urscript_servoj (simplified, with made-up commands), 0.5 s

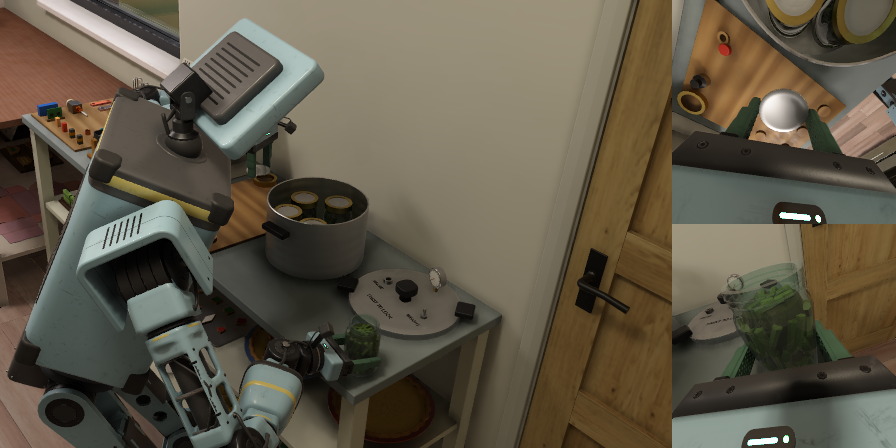R joints 50 37 -76 118 -42 -53 -96, 473 -61 43, 91 37 -20, 38 -93 -2, 75. L joints 131 111 -97 124 90 -101 -21, 268 534 191, 0 1 -100, -56 -83 -1, 64. Torso joints 435. Base. Camera 171 -1315 1082, 15 86 -49, 99 -13 7
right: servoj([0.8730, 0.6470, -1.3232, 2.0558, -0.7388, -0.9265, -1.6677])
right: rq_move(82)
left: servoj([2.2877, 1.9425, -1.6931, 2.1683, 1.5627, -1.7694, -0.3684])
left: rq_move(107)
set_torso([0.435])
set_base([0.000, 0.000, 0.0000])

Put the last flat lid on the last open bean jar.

right: servoj([0.8724, 0.6479, -1.3241, 2.0577, -0.7391, -0.9267, -1.6674])
right: rq_move(93)
left: servoj([2.2380, 1.5773, -1.6777, 2.1346, 1.6412, -1.6962, 0.2593])
left: rq_move(119)
set_base([0.000, 0.000, 0.0003])
